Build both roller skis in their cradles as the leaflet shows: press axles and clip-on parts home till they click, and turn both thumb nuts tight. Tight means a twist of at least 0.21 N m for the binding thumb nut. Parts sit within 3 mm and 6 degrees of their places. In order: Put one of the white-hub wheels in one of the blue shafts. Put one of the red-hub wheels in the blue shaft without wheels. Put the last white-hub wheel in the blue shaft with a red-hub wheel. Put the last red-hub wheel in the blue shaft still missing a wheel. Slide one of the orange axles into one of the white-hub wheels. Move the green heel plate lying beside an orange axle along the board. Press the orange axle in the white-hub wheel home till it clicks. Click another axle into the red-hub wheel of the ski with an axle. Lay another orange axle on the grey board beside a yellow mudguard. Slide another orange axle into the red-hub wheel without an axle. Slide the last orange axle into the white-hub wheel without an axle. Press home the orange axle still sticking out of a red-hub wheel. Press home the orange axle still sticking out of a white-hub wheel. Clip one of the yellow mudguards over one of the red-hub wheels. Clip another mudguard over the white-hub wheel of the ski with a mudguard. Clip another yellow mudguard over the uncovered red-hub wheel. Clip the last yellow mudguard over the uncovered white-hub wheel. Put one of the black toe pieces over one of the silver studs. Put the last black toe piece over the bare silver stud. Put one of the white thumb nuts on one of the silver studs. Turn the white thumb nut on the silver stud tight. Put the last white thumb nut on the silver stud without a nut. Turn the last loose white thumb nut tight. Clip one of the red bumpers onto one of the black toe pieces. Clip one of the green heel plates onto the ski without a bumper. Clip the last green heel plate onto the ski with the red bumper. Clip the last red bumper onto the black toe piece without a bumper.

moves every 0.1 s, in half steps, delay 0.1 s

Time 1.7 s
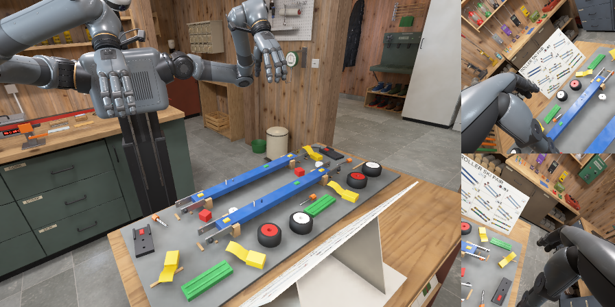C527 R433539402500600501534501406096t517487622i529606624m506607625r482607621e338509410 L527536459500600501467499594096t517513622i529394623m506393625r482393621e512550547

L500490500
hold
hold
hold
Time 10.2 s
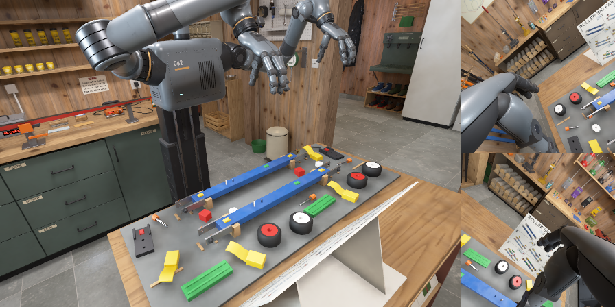C527 R523536419500600500560501420096t517487622i529606623m506607625r482607621e429505399 L597534500500600501441499581096t517513622i529394623m506393625r482393621e557546581

R500510512515502494500
R498516520525506491500e485514494
R496520532536508488500e477520492
R495520543547512485500e471526491
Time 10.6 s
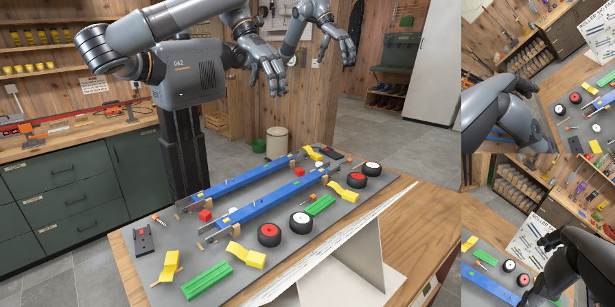C527 R523538422503599511558507419096t517487622i529606623m506607625r482607621e428507399 L597534500499600501441499581096t517513622i529394623m506393625r482393621e557546581

R493516551558516482500e464530491
R494508556570522481500e459536491
R492498560580528483500e452542492
R490484556593536485500e444548494
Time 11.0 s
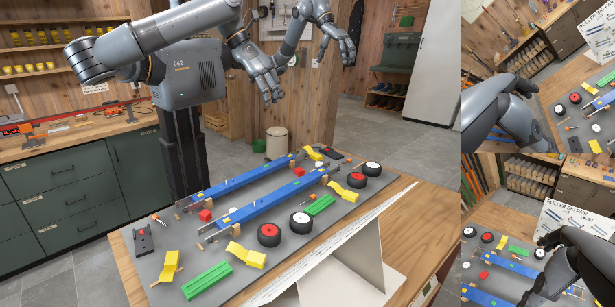C527 R522541434519586548551533421096t517487622i529606623m506607625r482607621e420513397 L597534500500600501441499581096t517513622i529394623m506393625r482393621e557546581

R488468551603544488500e439548498
R490452535611552493500e433544502
R491440513620558498500e427540508
R492434486628562504500e422542514
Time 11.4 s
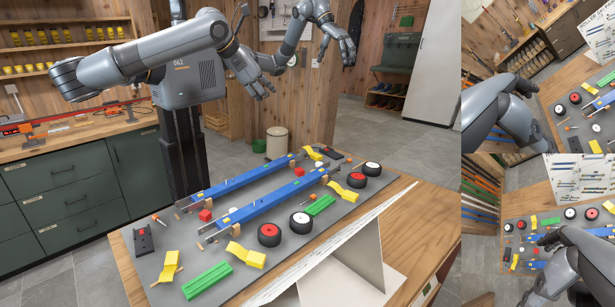C527 R522533446547532582534579449096t517487622i529606623m506607625r482607621e408522397 L597534500500600501441499581096t517513622i529394623m506393625r482393621e557546581

R493434455635564513500e426538518
R493446425638566519500e426532523
R490468398642568524500e423528528
R484492377647570527500e423520533
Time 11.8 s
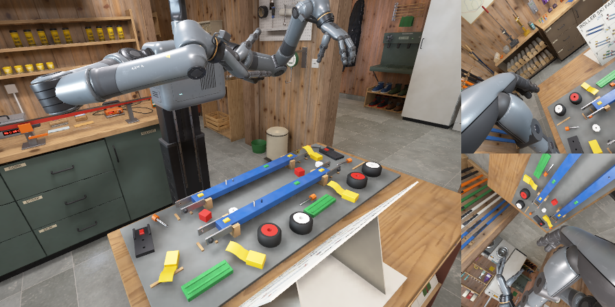C527 R521517436582469548520594527096t517487622i529606623m506607625r482607621e392530400 L597534500499600501441499581096t517513622i529394623m506393625r482393621e557546581

R476526366648570529500e428516535
R466558363646570530500e431506537
R454588369641570530500
R441616383636570532500
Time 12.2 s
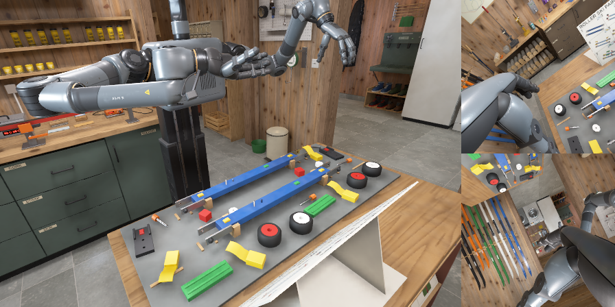C527 R517522406592482466538531587096t517487622i529606623m506607625r482607621e377532408 L597534500500600501441499581096t517513622i529394623m506393625r482393621e557546581

R430632404629570530500
R420642430620572530500
R412644453610572529500
R406640475600570530500e467480527
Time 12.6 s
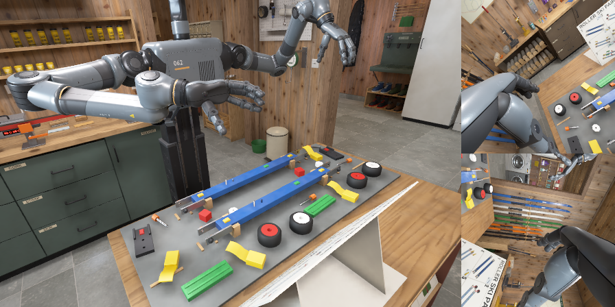C527 R501551384562550440578469554096t517487622i529606623m506607625r482607621e366528415 L597534500499600501441499581096t517513622i529394623m506393625r482393621e557546581

R404630495589566529500
R407618510576560528500
R411600520562554528500
R422582525552546526500e491480513
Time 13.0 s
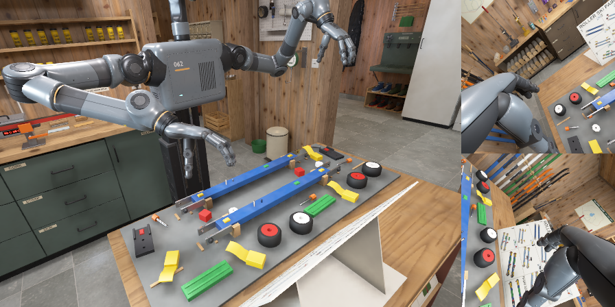C527 R480581384523592469595472489096t517487622i529606623m506607625r482607621e360524421 L597534500500600501441499581096t517513622i529394623m506393625r482393621e557546581

R435562526540538522500e492486510
R452546524530530516500e494490506
R468528517519520511500e498490503
R482516508510510506500e498498503
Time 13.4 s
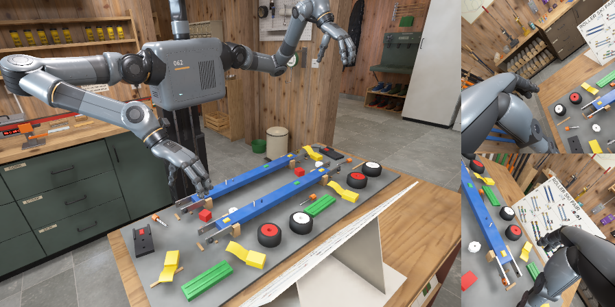C527 R465595390503600496590495456096t517487622i529606623m506607625r482607621e358520423 L597534500500600501441499581096t517513622i529394623m506393625r482393621e557546581

hold
R499500502501500503500
hold
hold
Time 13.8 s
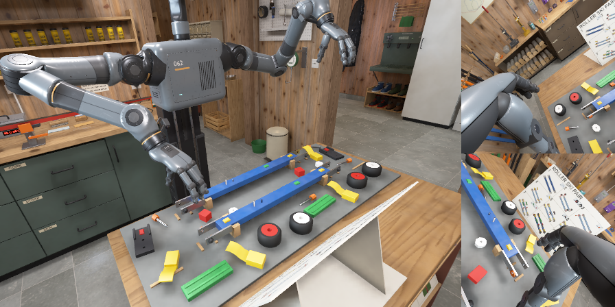C527 R462597391500600500587500451096t517487622i529606623m506607625r482607621e358520423 L597534500500600501441499581096t517513622i529394623m506393625r482393621e557546581

hold
Lr500505501
Lr502527499
Lr505559479
Lr504560453
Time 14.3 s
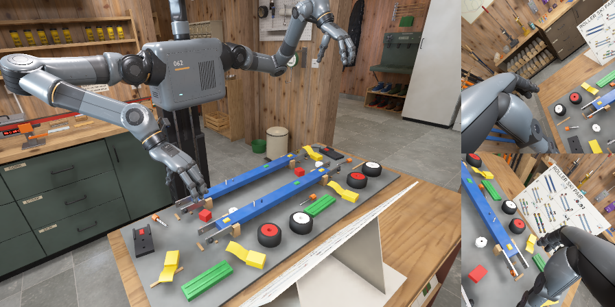C527 R463597392500600500588500452096t517487622i529606623m506607625r482607621e358520423 L597534500500600501441499581096t517513622i529394623m506393625r483401622e557546581

Lr502538448
hold
hold
Lr500500496
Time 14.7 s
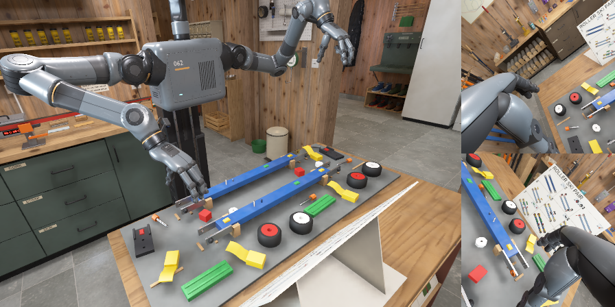C527 R463597392500600500588500452096t517487622i529606623m506607625r482607621e358520423 L597534500500600501441499581096t517513622i529394623m506393625r487460571e557546581

hold
Rr500495501
Rr502473499
Rr505441478
Rr504440453
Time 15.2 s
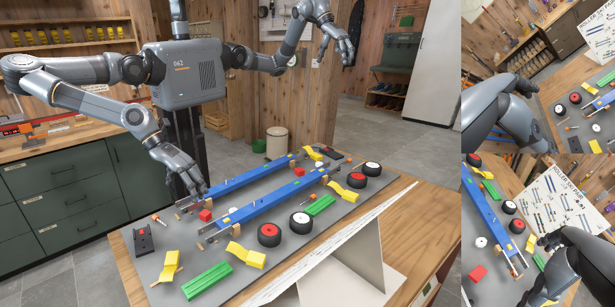C527 R463597392500600500588500452096t517487622i529606623m506607625r483599622e358520423 L597534500500600501441499581096t517513622i529394623m506393625r487460567e557546581

Rr502462448
hold
hold
Rr500500496
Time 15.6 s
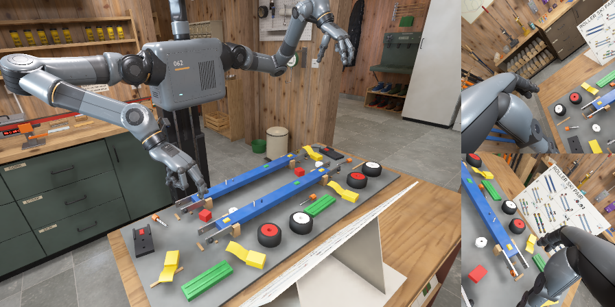C527 R463597392500600500588500452096t517487622i529606623m506607625r487540571e358520423 L597534500500600501441499581096t517513622i529394623m506393625r487460567e557546581

R500498500 L500498500
R500492500 L500492500
R507490499501500498500 L500494496501498498500
R528494499507502495500 L503512486503496495500
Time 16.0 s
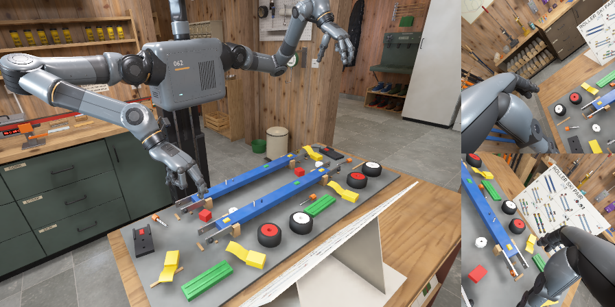C527 R462596391500600500588501452096t517487622i529606623m506607625r487540567e358519423 L597534500500600501441499581096t517513622i529394623m506393625r487460567e557546581

R551504499514504492500 L507536472507494492500
R582514497520506488500 L512560454512490486500
R604520498524506486500 L513576443514486483500
R615524499527506485500 L514588437515484481500
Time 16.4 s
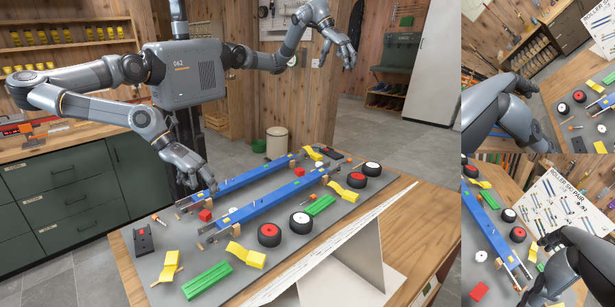C527 R473597392506599510586500449096t517487622i529606623m506607625r487540567e362533419 L598540495506600506437499578096t517513622i529394623m506393625r487460567e558543581

R613526503525508484500 L514590437516484484500
R601526503523508483500 L512582445513486484500
R593526501522508485500 L511572451512488486500
R585526499519508486500 L512566458511490488500e530456455
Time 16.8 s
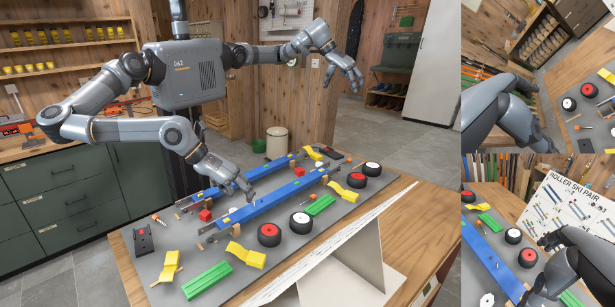C527 R497602392517594528584501445096t517487622i529606623m506607625r487540567e380554412 L601558482516597519429498570096t517513622i529394623m506393625r487460567e562531578

R582528500518506485500e537530500 L512564461511488488500e532516447
R582532500518506485500e566538500 L513566459509488487500e531562440
R595540498520508484500 L514578450512488486500
R606548499524510481500 L516596442517486486500
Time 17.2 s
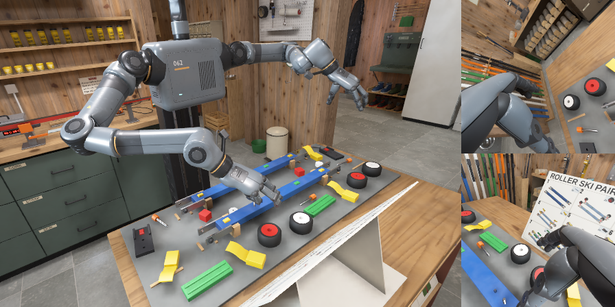C527 R516608393528587540581500442096t517487622i529606623m506607625r487540567e395563411 L604572474523593530423499563096t517513622i529394623m506393625r487460567e569531567

R607550497524510481500 L516606434521486487500
R598548497521508482500 L514610433521486487500
R570540498515506485500 L515612435522484485500
R540532497509506491500 L516612438521484487500
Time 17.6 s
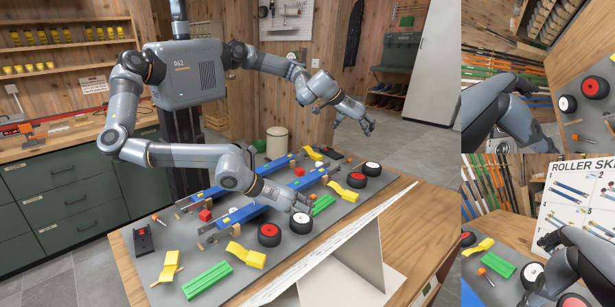C527 R539618394541574553578501438096t517487622i529606623m506607625r487540567e416571413 L607594461528585545416498555096t517513622i529394623m506393625r487460567e571550544

R515524497 L513604443518486487500
R504518497 L512596449517488489500
R499510497 L510576462512490491500
L508552477507494495500e475512445
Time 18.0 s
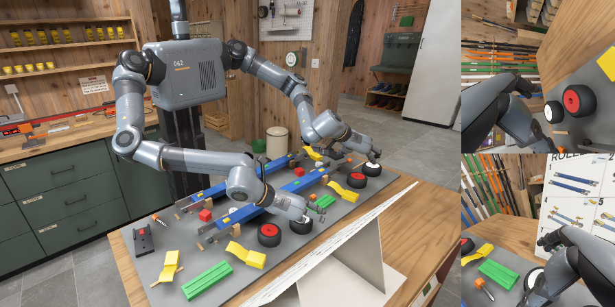C527 R545623394545570555577501436096t517487622i529606623m506607625r487540567e422573416 L610615449530574561411499545096t517513622i529394623m506393625r487460567e565562520

L507534492e487506474
L503522502e495504493
L500514504
hold
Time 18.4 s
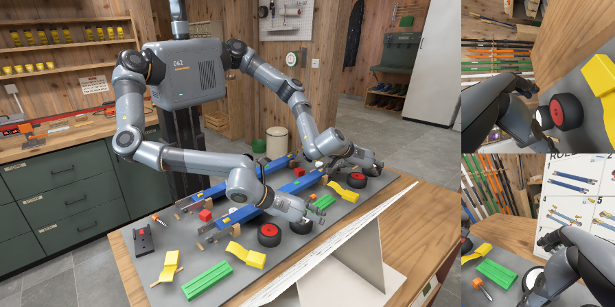C527 R545624393545571555577501436096t517487622i529606623m506607625r487540567e422573416 L611623445530571564409500542096t517513622i529394623m506393625r487460567e561564512

R498500499 L500502500500500500500
hold
R498502499t500502501i500498501m500498500 L500502500t500498501i500502501m500502500
R497520498501500498500t500507502i499493501m500492500 L499518497t500493502i499507501m500508500
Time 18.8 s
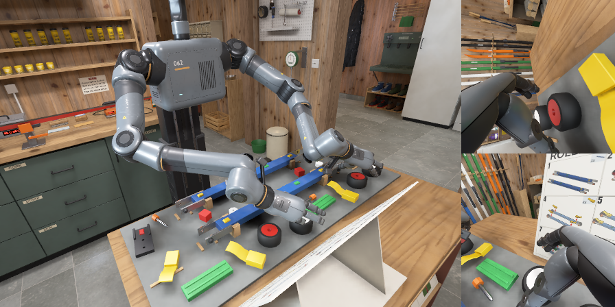C527 R545624393545571555577501436096t517487622i529606623m506607625r487540567e422573416 L611624445530571564409500543096t517513622i529394623m506393625r487460567e561564512

R495540497t500511502i499489501m500488500 L499538493501502498500t500489502i499511501m500512500
R495552497t500510501i499488500m500488500 L500548491t500490501i499512500m500512500
R497552498498502499500t500512500i499488500m500488500 L500548496t500488500i499512500m500512500
R498540499t500510500i499488500m500488500 L500536500t500490500i499512500m500512500
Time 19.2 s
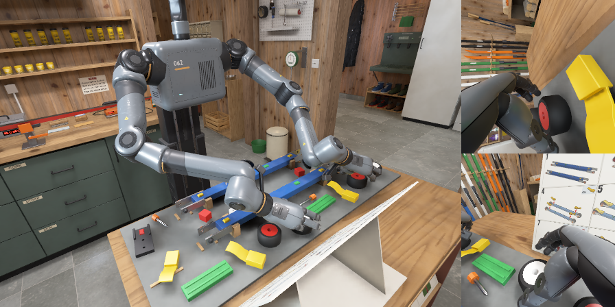C527 R544630393546570555577500436082t517497624i528595625m506596625r487540567e424575417 L611631444531570564410500543082t517503624i528405625m506404625r487460567e558566508

R501522503500500500500t500510500i499489500m500488500 L499520502t500490500i499511500m500512500
R500508500t500501500i500499500m500499500 L499508502t500495500i500505500m500500499
R499504502t500510500i500496500m500499499r500500498 Lt500496500i500501500m500501500
Rt501521499i499491500m500495499r500500497 Lt501486500i500506500m500506499r500500498
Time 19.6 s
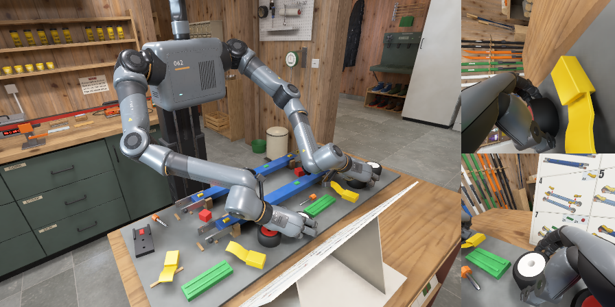C527 R544636392546570555577499436065t517505624i527587625m506586625r487540567e426576419 L611636444531570564410501543065t517495624i527415625m506413625r487460567e555568506

Rt501527498i499487500m500489499 L499500502t502476498i499512499m500513498r500500497
R500492500t501525498i499486500r500500497 L500494500t502473497i499514499m500515498
R500482500t501527497i499483499m500487498r500500497 L500482500t502473497i499515499m500516498r500500497
R500460500 L500462500i499515499r500500497
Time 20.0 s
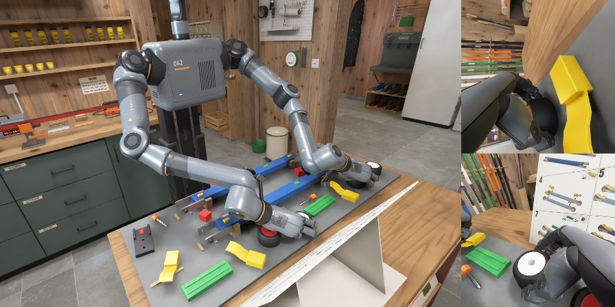C527 R544636393546570555577500436063t516508624i527588625m506586625r487540564e426576419 L611636444531570564410500543062t517493624i527415624m506412624r487460564e555568507

R497440501t503526497r500500497 L500446500500498500500
R493426501498500499500t504527497e470482479 L498442503495494504500r500500497
R486426504494498499500e464480478 L496448507490486510500
R462436511481492501500r500501498e442486481 L497460519479472521500
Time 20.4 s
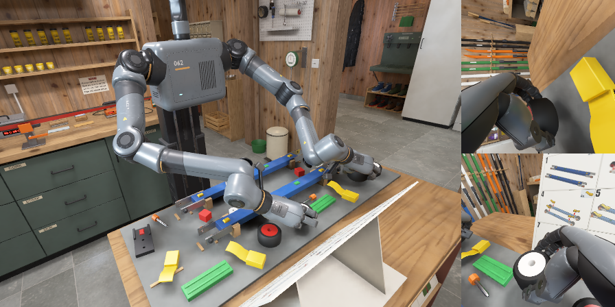C527 R543625393546570554576500436062t515508624i527587625m506586624r487540560e421574416 L611627444529572563409500542062t517493624i527416625m506413624r487460561e559565510

R431450521467484502500 L494470527470460529500r500499497e518492530
R401466530454478500500 L491476534460452531500e517496544
R379476536445474497500r500501498 L487476536454446529500
R371484538441472495500 L487478541449444527500
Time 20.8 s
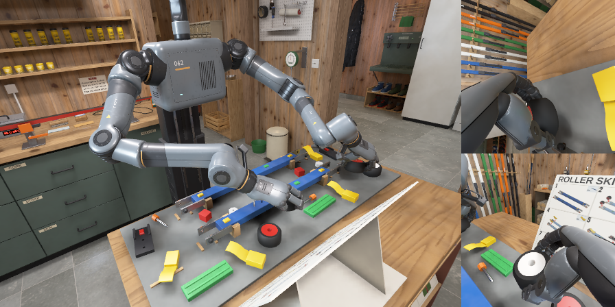C527 R530615396540582541582487445062t516507624i527587625m506585624r487541558e404571414 L609621449498586550402488518062t517493624i527416625m506413624r487459558e563564517

R369488539440472492500 L487480541446446523500r500499499
R370494540441472490500 L486484542446446516500
R370500540442472489500 L484488541444446510500
R370504538442472484500 L481490542443446503500
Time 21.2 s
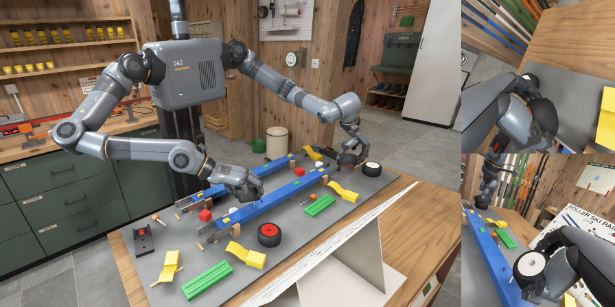C527 R502612403540591509589464473062t516507624i527587625m506585624r487542557e375565422 L605617456470595506405471486062t517493624i527416625m506413624r487458557e562569535

R367508538443472480500 L478492540444446499500
R367512538444472478500 L475494541445446492500
R368516537445472476500 L475496541446446486500
R370520533447472475500 L477500538448448483500
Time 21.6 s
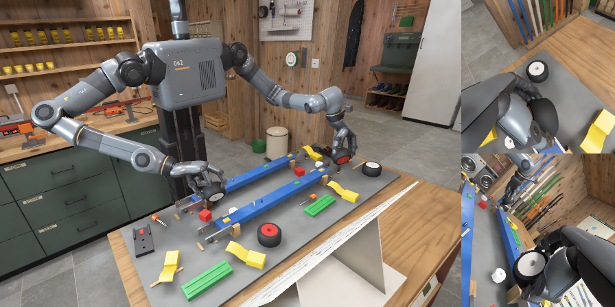C527 R475612410553583480585448509062t517507624i527587625m506585624r487542557e351554442 L601616462478587455415460464062t517493624i527416625m506413624r486458556e549578556

R377522528451474473500t504527496r500501500 L478502531454452479500e401536555
R405522518464482478500 L481504522466464483500e422526534
R440522510476490485500 L487508511479478488500e447518517
R471522502488494493500 L495514504491488495500e470510504
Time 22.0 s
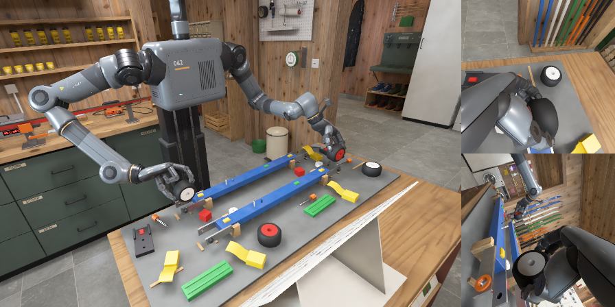C527 R451615417571562466571443542062t518507624i527587625m506585624r486543556e342545457 L597615469509567426425456451062t516493624i527416625m506413624r486458556e529586569

R491520500 L499518502498496499500e487504499
R499512497 L500512500e496502500
L500506500
Rt501527497
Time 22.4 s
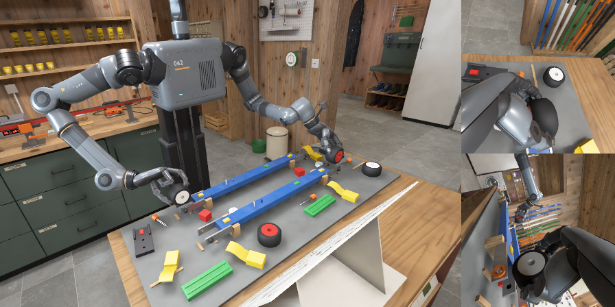C527 R448619417573558465568443547062t519507624i527587625m506585624r486543557e343547458 L597618469514564424426456449062t516493624i527416625m506413624r486458556e525588569

hold
Lt503472497r500499500
hold
R500500500498500499500 L500500500498500499500
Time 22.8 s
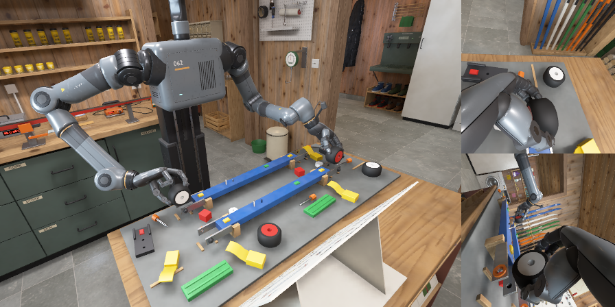C527 R448619417573558465568443547062t518507624i527587625m506585624r486543557e343547458 L597618469514564424426456449062t516493624i527416625m506413624r486458556e525588569

R500500500497500498500 L497504501499498497500
R500504500 L496512503499498497500
R500512500 L497516501
R500520500 L500520500
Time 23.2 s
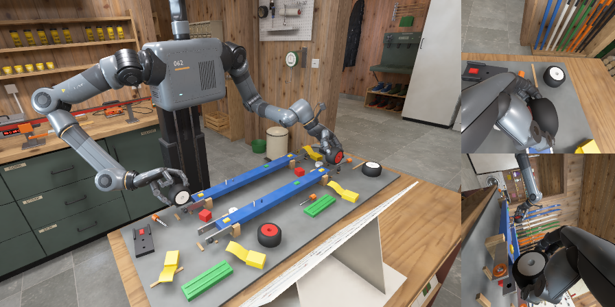C527 R448619417574557464567444548062t518507624i527587625m506585624r486543557e343548459 L597619469516563424426457448062t516493624i527416625m506413624r486457556e524588569

R500526500 L502524501
R500530500t500528497 L502530501
R500530500 L500530500e498500499
R500528500 L499530502
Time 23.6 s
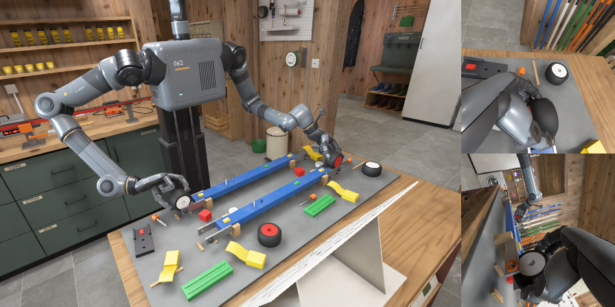C527 R448625417574557464567444548062t518507624i527587625m506585624r486543557e344552458 L597625469516563424426457449062t516493624i527416625m506413624r486457556e523589569

R499526502 L499526502
R500522500 L498522499
R498518499 L500516500
R498510499 L500510500t504472496
